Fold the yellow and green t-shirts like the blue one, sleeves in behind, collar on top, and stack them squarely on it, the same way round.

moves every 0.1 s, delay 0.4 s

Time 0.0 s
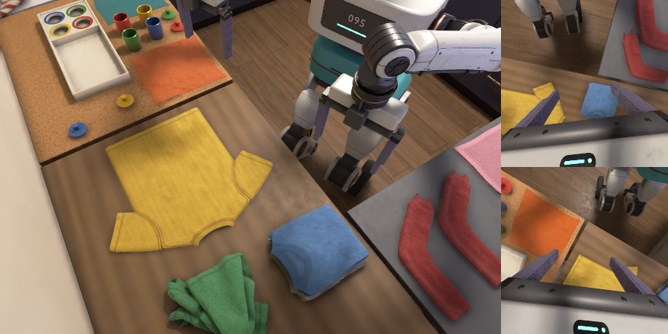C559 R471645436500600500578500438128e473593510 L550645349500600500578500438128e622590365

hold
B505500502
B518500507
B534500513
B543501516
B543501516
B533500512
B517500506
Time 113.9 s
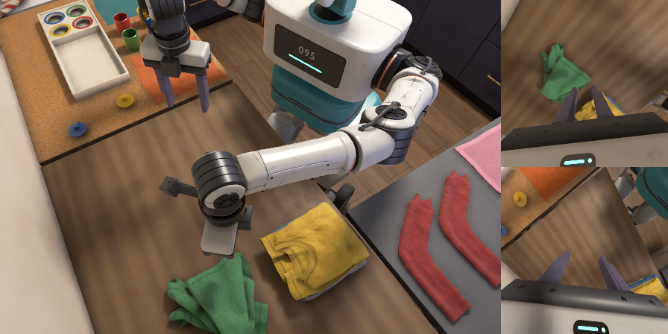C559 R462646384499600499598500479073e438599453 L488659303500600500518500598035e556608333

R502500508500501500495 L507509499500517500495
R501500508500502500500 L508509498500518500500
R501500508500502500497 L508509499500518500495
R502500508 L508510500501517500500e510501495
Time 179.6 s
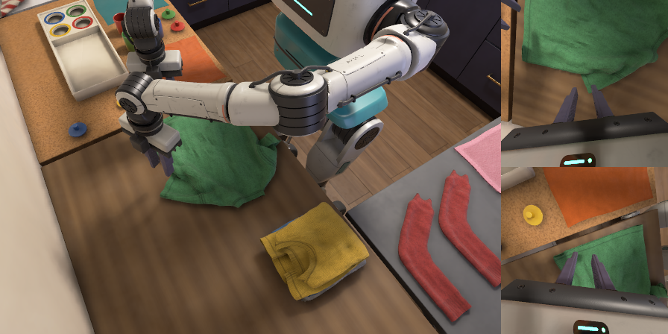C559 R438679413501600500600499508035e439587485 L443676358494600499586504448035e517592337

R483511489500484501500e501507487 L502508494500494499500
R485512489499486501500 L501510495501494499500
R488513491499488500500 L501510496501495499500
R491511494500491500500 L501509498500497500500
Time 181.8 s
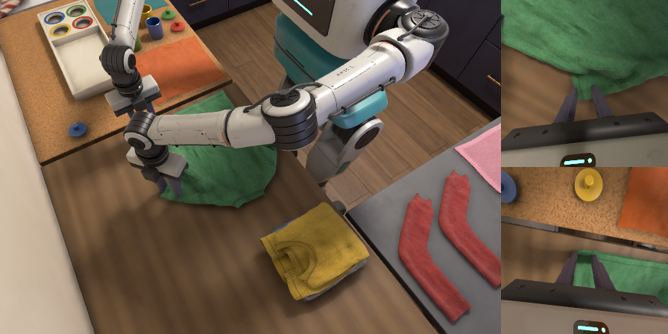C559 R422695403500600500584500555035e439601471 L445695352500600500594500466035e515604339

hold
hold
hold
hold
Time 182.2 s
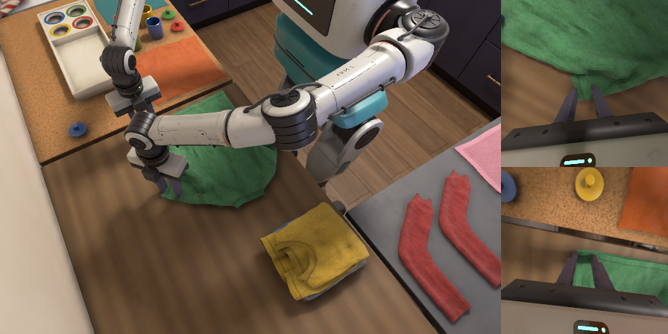C559 R422696403500600500583500555034e439601471 L445696352500600500594500466035e515604339

R500502500
R500502500500500500494 L501501500500500500494
hold
hold
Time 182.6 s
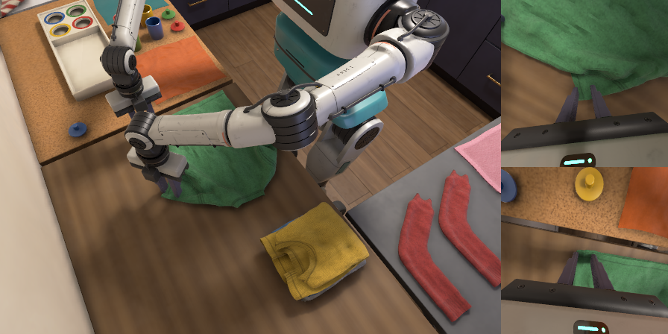C559 R422696403500600500583500555028e439601471 L445696352500600500594500466030e515604339

hold
R501502501500500500494 L501502499500500499494
Le499497501
hold
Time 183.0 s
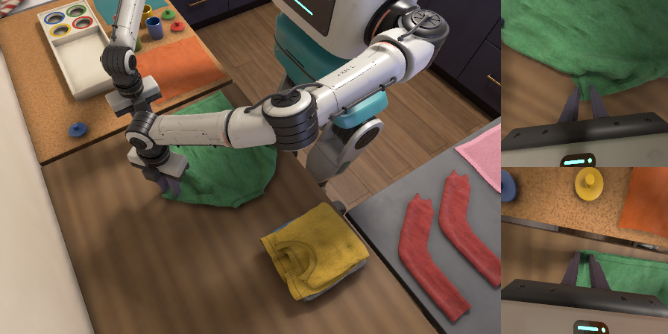C559 R422696403500600500583500555022e439601471 L445696352499600500594501466024e516604339

hold
hold
R501502501500500500495 L501502500500500500493
hold
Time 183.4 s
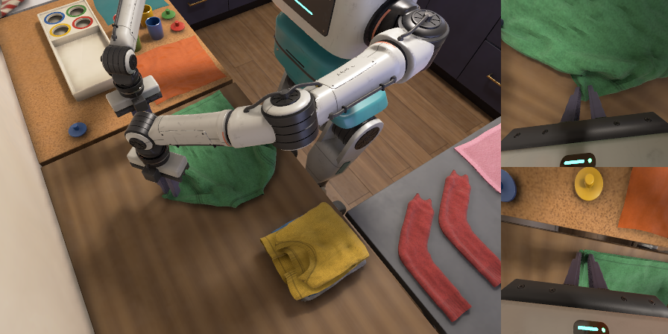C559 R423696403500600500583500556016e439601471 L445696352500600500594500466018e515604339

L501502499
hold
R500502501500500499496 L501502500500500500496
R501502501
L501502499
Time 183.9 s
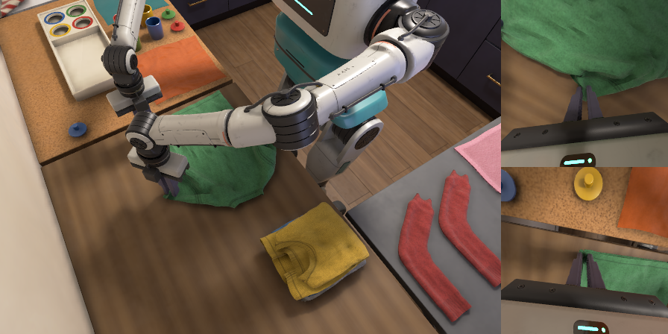C559 R423696403499600500583501556012e439601471 L446696352500600500594500466012e516604339

hold
hold
R500502501501500500495 L501502500
hold
R501502501
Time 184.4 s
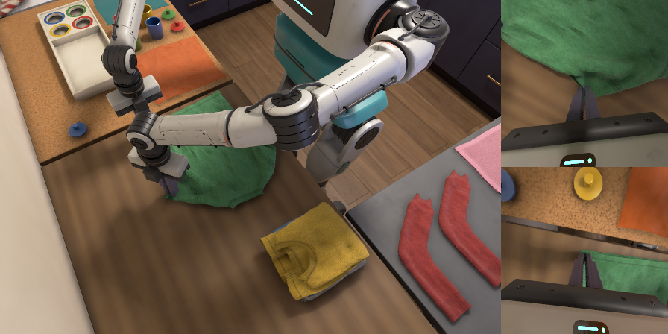C559 R423696403500600499583500556006e439601472 L446696352499600500594501466006e516604338

L501502499
hold
hold
hold
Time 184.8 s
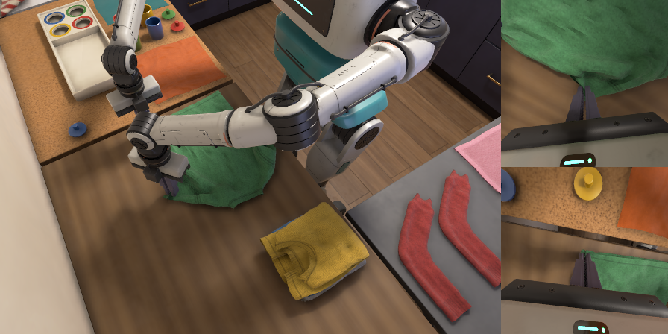C559 R423696403500600500583500556003e439601471 L446696352499600500594501466006e516604338

L501502500500500499500
hold
hold
hold
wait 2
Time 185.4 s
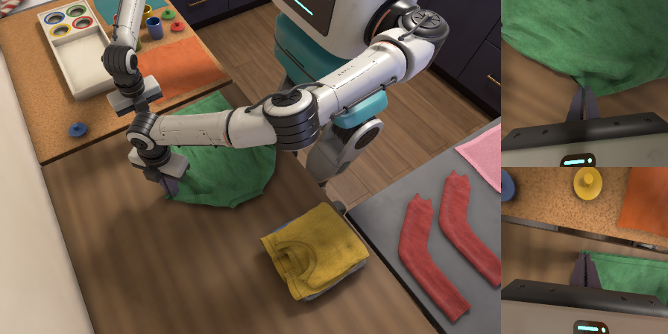C559 R423696403500600500583500556003e439601471 L446696352500600500594500466006e516604338

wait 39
L502502499
hold
hold
hold
R500500501 L499499498500499500500
R500498501 L497496495499498502500
R499496500 L493493491498496503495
R497495498e501494498 L490492489498494504500
R496496497500501500500 L489494488498492505500
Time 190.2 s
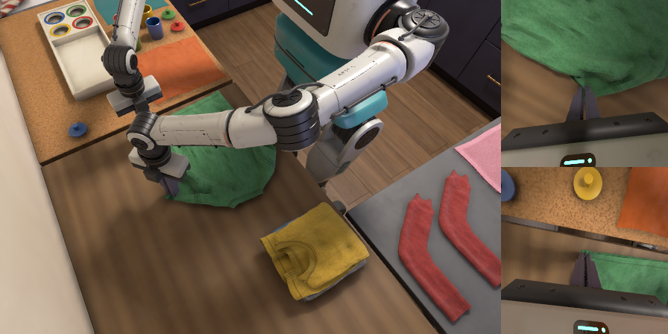C559 R423696403500600500583500556003e439601471 L446696352500600500594500466006e516604338

R496498497 L491496485498492506500
R496499497 L491498486499492507500
R496499496499501500500 L491499487500492506500
R495499495 L491499487500492506500
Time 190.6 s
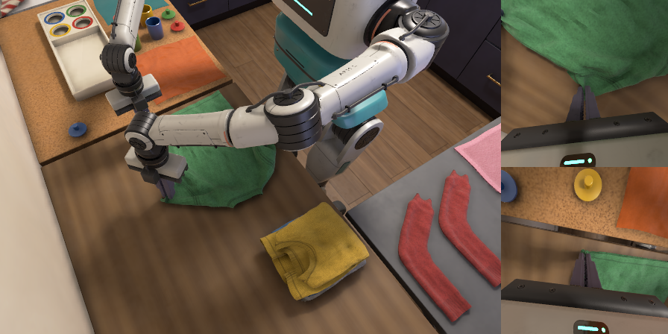C559 R423694403500600500583500556003e439600471 L444693348496600498596503471004e517602337

R494500495500501500500 L490499487500492507500
R493500494500501501500 L490499488500493508500
R492500493499501502500 L489499488500494508500
R492500494499501502500 L490499490500495507500
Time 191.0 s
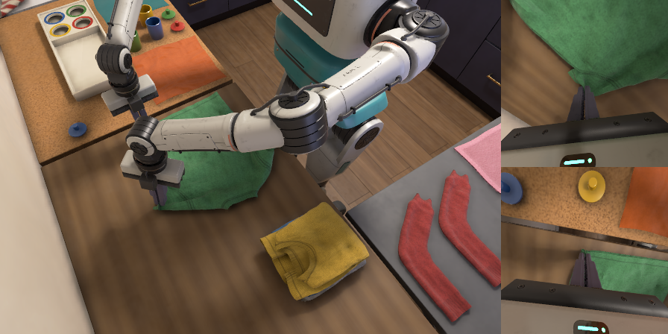C559 R421693402500600500584500554003e439600470 L439692342487599495598512483004e518601335

R492500495499501502500 L492499492500495505500e501497499
R494500496 L493499495500497504500
R496500497 L495499497500498503500
R498500498 L498500498
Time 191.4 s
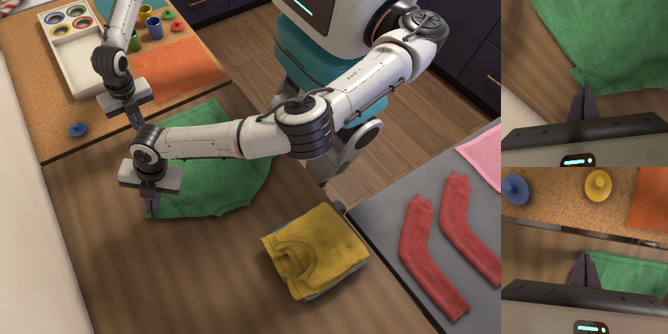C559 R418693399499600499585501553003e440601467 L435691337477597493597523494004e521601332

hold
hold
hold
R500499501 L502496501501499500500
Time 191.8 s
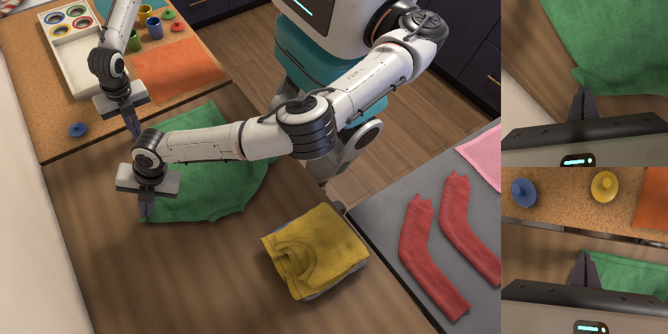C559 R415693397497600498585503552003e440602465 L432691334471595492596529499004e521600332

R501497501499500501500 L504492502501497500500
R502495501499500502500 L506487503501495499500
R503494502499500502500 L509484506501493497500
R504494502499500502500 L512483507502491496500
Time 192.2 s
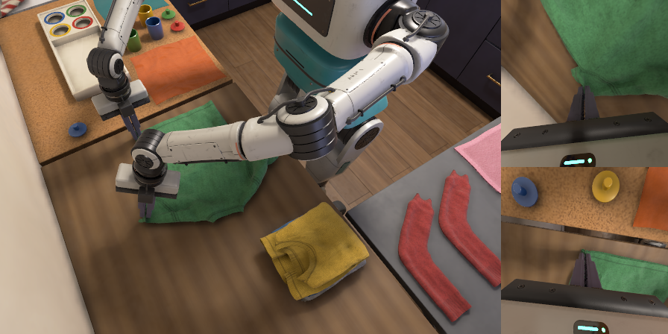C559 R415693397497600498585503553003e440602465 L432691334471595492596529499004e521601332

R504494503498500502500 L513484508503490497500
R505494503498500502500 L515486508503489498500
R505495503499500503500 L516488509503489497500
R505495503498500504500 L516489510502488498500
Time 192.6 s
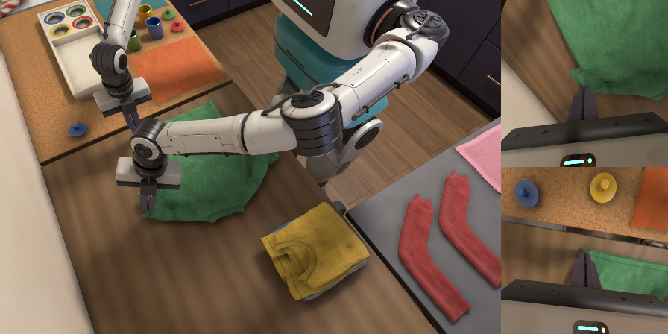C559 R416691398495600497585506552003e440600467 L435685336474596491596527508004e523596331

R506496504498500504500e499490509 L516491511502487499500
R506497504497500504500e499491510 L518493511502488499500
R506497504497500504500e499493510 L518493510502488499500
R506498504497500504500e500492509 L516495509501489500500
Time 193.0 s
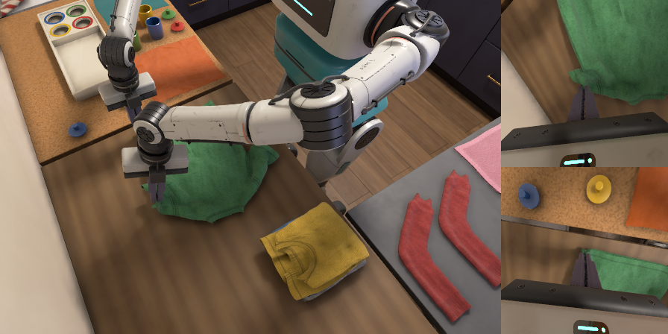C559 R418688399490599494584511552003e439597472 L442679340479597491594523525004e525591329

R505498503498500504500e500494507 L513497508501491500500
R504499502498500503500 L510499506501494500500
R502499501499500502500 L506499504501496500500
L503500502
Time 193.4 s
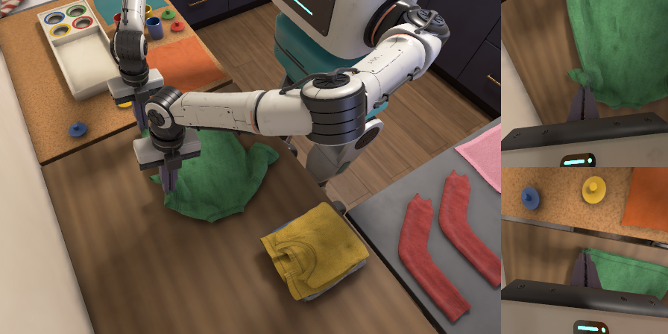C559 R421687401484598490584519551003e439593476 L449675345481598490588521543004e528585328

L501500501
hold
hold
R501501500499500502500 L503501502499497501500
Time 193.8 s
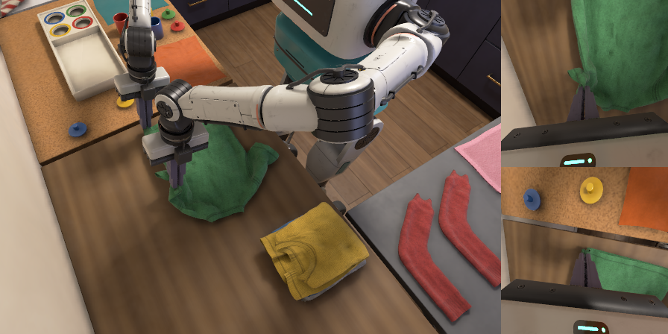C559 R422687401480597488583524551003e438591479 L453675347482598489584521551004e530582327

R502501501498500503500 L506502504499495502500
R502501502497500505500 L510504506498493503500
R501501502496500506500 L514505507496490503500
R502502502496500507500 L515507508496489504500
R503502502496500507500 L514508508496489504500
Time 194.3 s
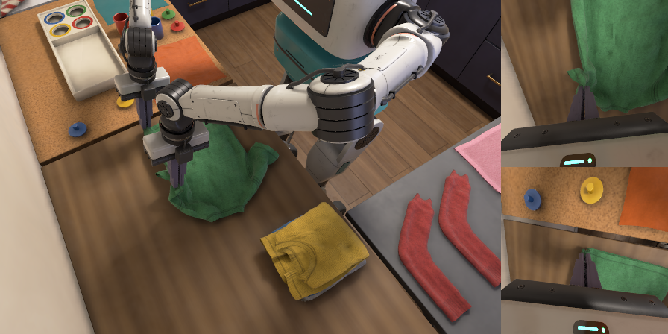C559 R422687401479597487582525551003e438591479 L454675347482598488583522552004e530582327

R503503501496500507500 L514509508496489504500e495493507
R502503501495500507500 L514510508496489505500
R502503502495500507500 L513511507496489505500
R503504502496500507500e500502500 L512512507496489505500
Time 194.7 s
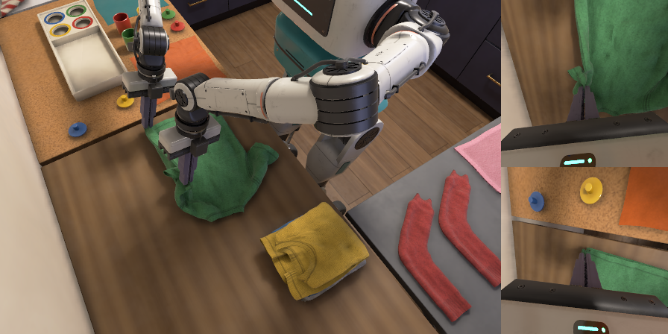C559 R423687402470594482580535549003e438591482 L459677351479596481574529561004e530579327

R503504501496500507500 L511513506496490505500
R502503501496500507500 L511514506496490505500
R501503501496500506500 L509513505496491505500
R501503501497500505500 L507511504497493504500
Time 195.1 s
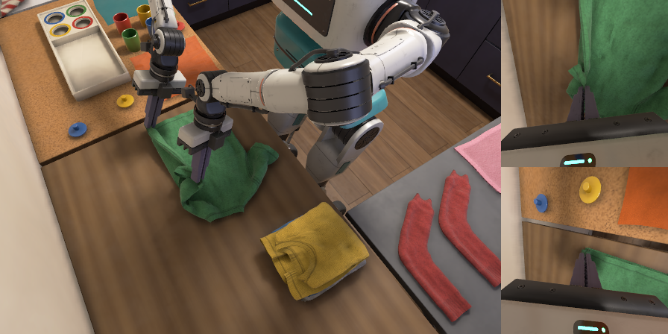C559 R424688403460588475575547546003e438592484 L465682354476593471560538570004e528578331

R502503501498500503500 L505509503498495503500
R501502500499500502500 L503505501498496502500
R500501500499500501500 L501503501
hold
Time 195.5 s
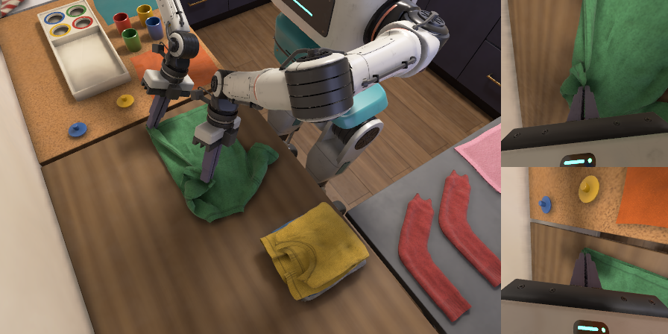C559 R425690403452582470570557543003e438595484 L470687356473588462546547575004e522581335

hold
hold
R501500500500500500515 L501499500500500500514
R501499501
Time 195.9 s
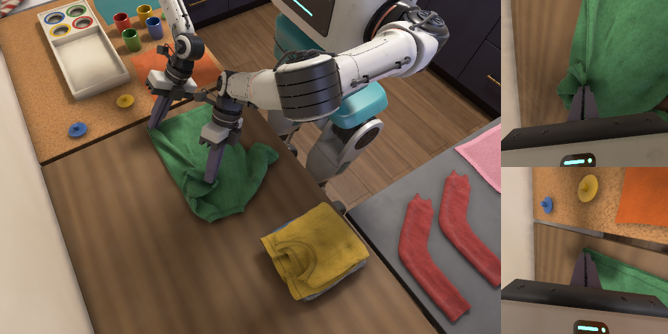C559 R425691403449580468568560542003e438597484 L471690357473587458540550577004e520584337

R501498501 L501499500
R501498501 L501499501
L501500502
R501499500 L501501503
R501499501501500498500 L501501503502500498500
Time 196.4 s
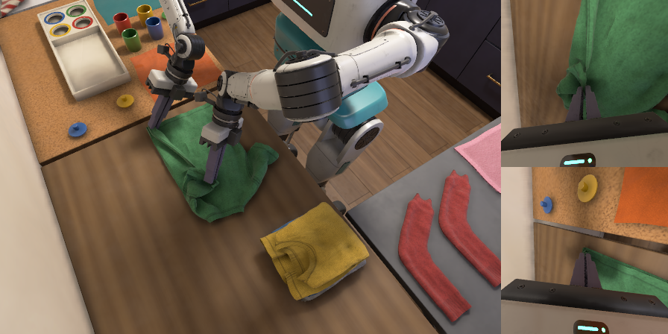C559 R426691404449580468568560542004e438597484 L471690357473587458541550577017e520584337

R501499501503500496504 L501501503505500496504
R502500502504500494500 L502501504509500494500
R504501502505500492500 L503501506512500492500e510498489
R505501503506500491500 L504502508512500491500
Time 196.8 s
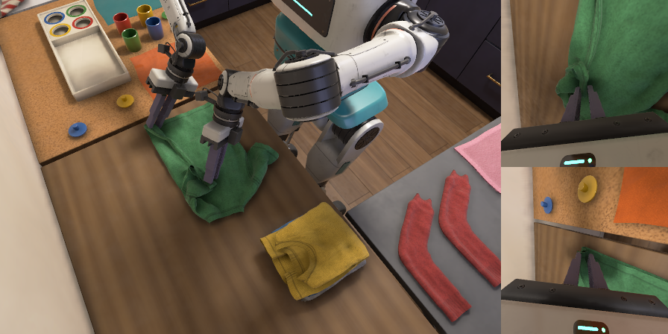C559 R426690404449580468568560542018e438596485 L472690358473587458541549577018e520584337

R505502503506500490500 L504502509512500492500
R506502503506500489500 L505503509513500492500
R507502504507500489500 L506503509513500492500
R509502505507500489500 L507502512512500493500
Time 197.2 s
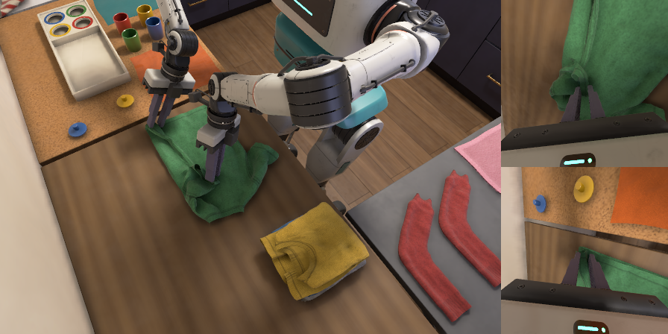C559 R427690405458587474574550545022e438593484 L473690360483594471545534583020e523583333

R510501506507500489500 L508501515510500494500
R512499508506500489500 L509500517507500496500
R514498509506500490504e501495497 L508498516505499498500
R512493510505500493500e501493500 L501492512502495499500
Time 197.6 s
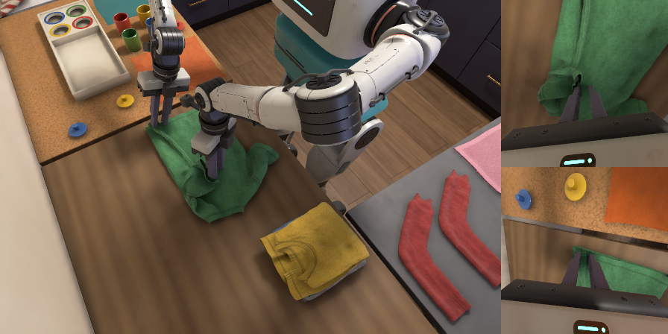C559 R430691406473595483581532550022e438591483 L475692365495599490548511587022e527586329

R510487509504500495508 L495486506501490500500
R508485509503500495500 L492483503500487500500
R507485509502500496507 L491483500500486500496
R508487511502500497500 L490485499500486500500
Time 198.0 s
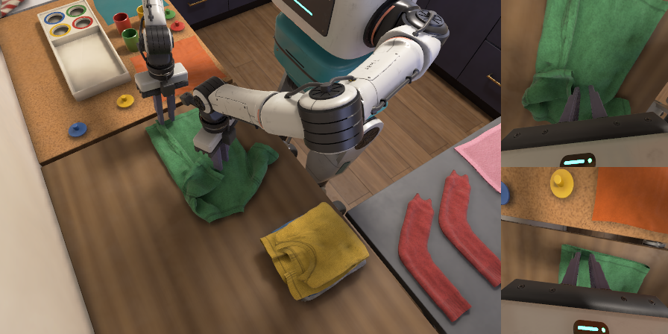C559 R436690410488599492584515552022e438590482 L479691372500600500547500588022e528589327

R511489511502500497500 L489488498500485500493
R512491511 L487490497500485500500
R512492512502500498500 L486490496500485500496
R512493513502500498500 L486491494500485500500
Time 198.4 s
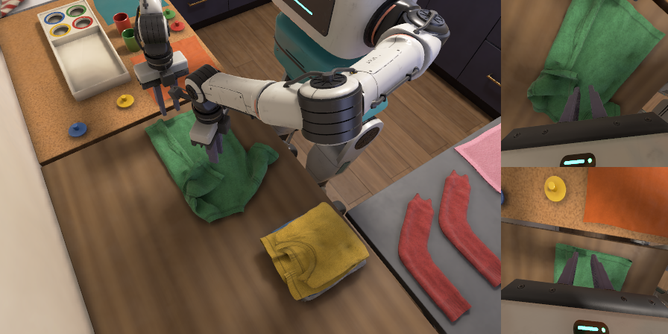C559 R440684414494600496585507552031e439587485 L475684373500600500528500596022e527585328

R513494512501500498503 L485493493500485500497
R513495512501500498500 L484494493500485500500
R513496512e502495508 L484495493500485500495
R512497510501500499500e502494506 L486497492500486500500
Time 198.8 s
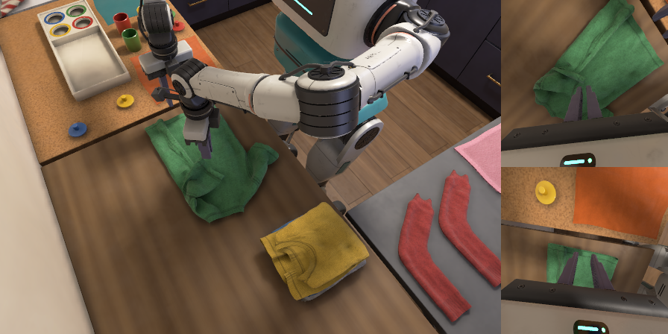C559 R445680419497600499585503553031e439585489 L469679371500600500505500600011e526584330

R510498509 L488498493500489500500
R507500507 L491499495499492501500
R505500504 L494500497499495501500e497497504
L497500498500498500500
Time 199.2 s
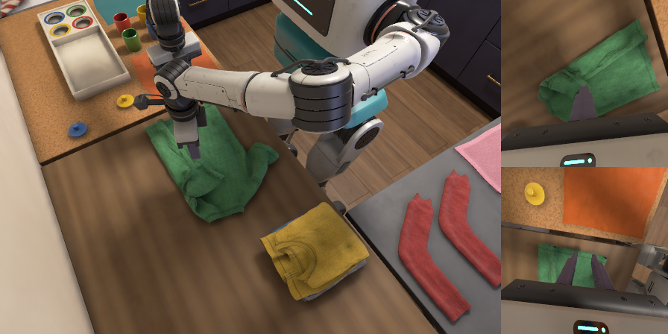C559 R450678425499600499585501553034e440583494 L462677368500600500482500598000e524584332

R501500501
hold
hold
L495502500500496500500
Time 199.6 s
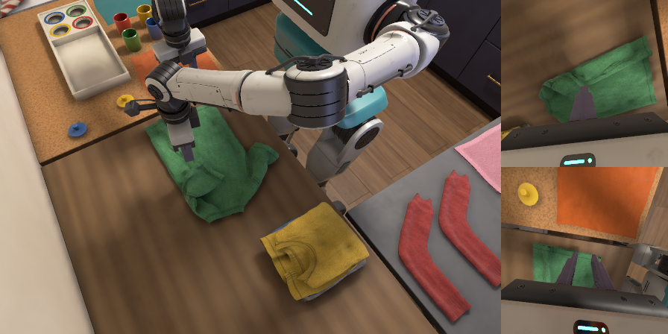C559 R453677427500600500585500553034e440582496 L459676366500600500472500596000e522584334

L489505500500492500500
L485511500500489500500
L483517499500486500500
L488522498500487500500
L494525496500490501500
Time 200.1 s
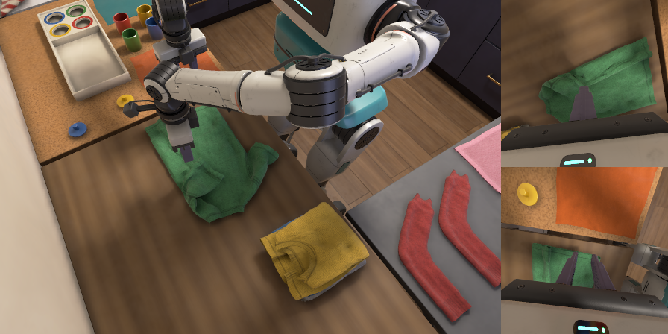C559 R454677427500600500585500553034e440582496 L458676366500600500469500595000e521584334

L500526494
L503525493499498500500
L503518495
L501510498500500501510
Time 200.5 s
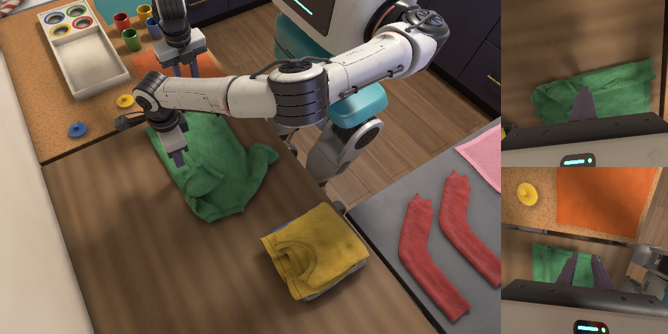C559 R453677427500600500585500553034e440582496 L452683365501600500452500588000e517590339

L501504498
L501502499500500500500
hold
L500500500500500500511
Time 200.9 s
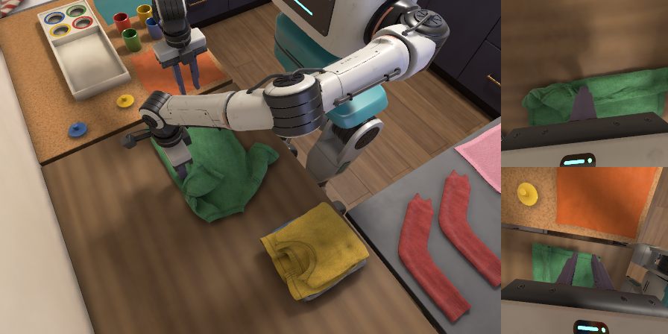C559 R453677427500600500585500553034e440582496 L452694363501600500448501585000e516595339

L501500498
L503500495500500500511
L503500494
L503500494499500499511
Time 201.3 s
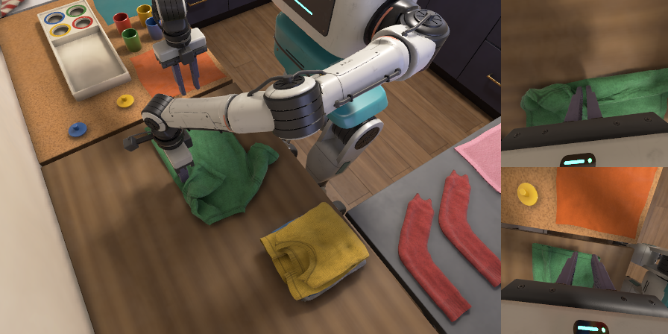C559 R454677427500600500585500553034e440582496 L452695363500600500448500585010e516596338

L503500495
L503500495500500500510
L503500495500500500500
L503500495500500500511
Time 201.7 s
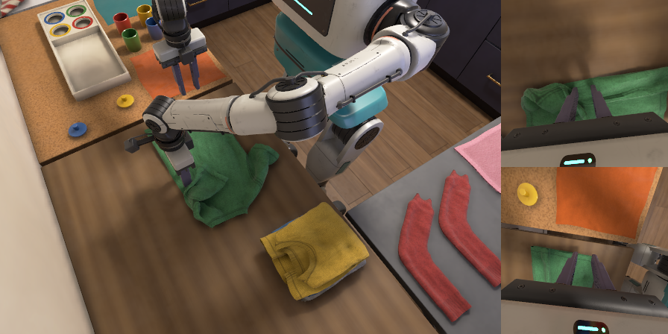C559 R454677427500600500585500553034e440582496 L453695361500600500448500585031e517596337

L503500495
L503500495499500500511
L503500495
L503500495500500499510
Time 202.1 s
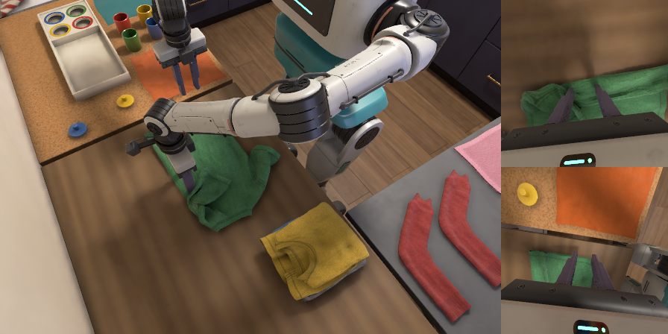C559 R454677427500600500585500553034e440582496 L455695359500600499448501585052e518595336

L503500494
L503500495500500500511
L504500495499500500500
L503500495499500500511
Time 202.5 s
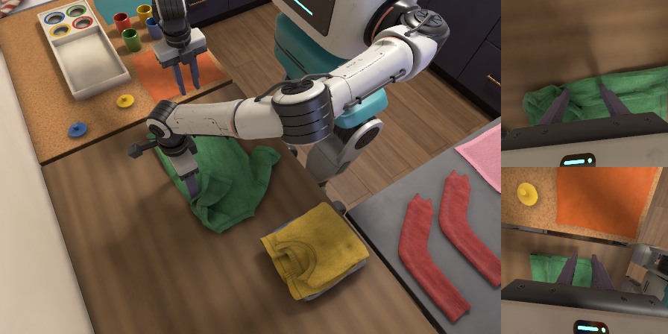C559 R454677427500600500585500553034e440582496 L456694357500600498448502585074e519595334

L503500495
L503500495500500499510
L503500494
L503500494499500500511
